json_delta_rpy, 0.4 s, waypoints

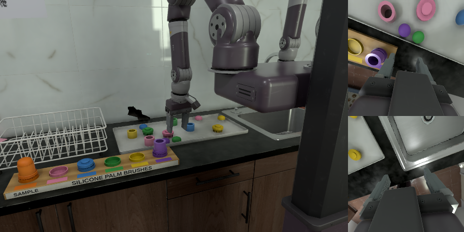R 328 -246 200, 12 -3 -99, -21 -98 0, 94. L 353 241 103, 16 4 -99, 19 -98 -1, 60. Base. Camera -492 554 451, 89 -32 -31, -34 -94 -2

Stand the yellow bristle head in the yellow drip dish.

{"right": {"position": {"x": -0.8, "y": 0.3, "z": -0.2}, "rotation": {"roll": 0.1, "pitch": 0.0, "yaw": 0.0}}, "left": {"position": {"x": 36.4, "y": -85.2, "z": -6.9}, "rotation": {"roll": -0.6, "pitch": 3.0, "yaw": -16.1}, "grip": 0.66}, "base": {"forward": 0.0, "left": 0.1, "turn_left": 0.0}}
